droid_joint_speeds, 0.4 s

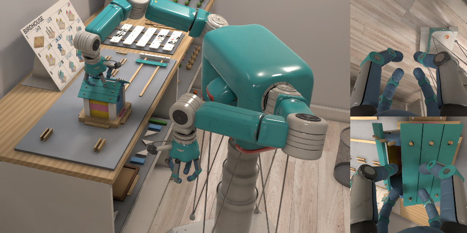R joints 106 46 -98 77 109 -103 35, 497 -258 187, -23 -35 -91, 94 16 -30, 47, tips 0 -30 123, 30 0 123, 0 31 123, -29 0 123. L joints 105 91 -91 118 -70 86 0, 388 359 216, 0 0 -100, 70 -72 0, 26, tips 0 19 123, 20 0 123, 0 -20 123, -20 0 124. Torso joints 390. Base. Camera 743 1270 1083, -28 -78 -57, -95 31 4

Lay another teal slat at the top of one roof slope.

[0.02, 0.11, -0.06, 0.14, 0.02, 0.05, 0.01, 0.63, 0.000, -0.003, 0.000, 0.003, 0.000, 0.000, 0.000, 0.000, 0.000, 0.000, 0.000, 0.000, -0.01, 0.00, 0.00, 0.00, -0.01, -0.01, 0.00, 0.79, 0.000, 0.000, 0.000, 0.000, 0.000, 0.000, 0.000, 0.000, 0.000, 0.000, 0.000, 0.000, 0.003, 0.000, 0.000, 0.000]
